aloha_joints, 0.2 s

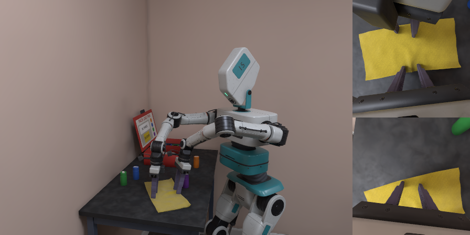R joints 93 10 -112 63 -81 72 84, 573 -79 15, 6 -3 -100, -53 -85 0, 49. L joints 105 -3 -121 91 -88 57 83, 446 -59 16, 21 -4 -98, -17 -99 0, 40. Torso joints 324. Base. Camera 1053 1092 669, -45 -87 -19, -89 46 0
[1.826, -0.050, -2.109, 1.585, -1.528, 0.995, 1.446, 0.31, 1.626, 0.181, -1.952, 1.102, -1.421, 1.254, 1.463, 0.38, 0.324, 0.000, 0.000, 0.000]

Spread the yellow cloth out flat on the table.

[1.823, -0.051, -2.112, 1.587, -1.532, 0.991, 1.450, 0.26, 1.619, 0.181, -1.953, 1.097, -1.422, 1.250, 1.454, 0.33, 0.323, 0.000, 0.000, 0.000]
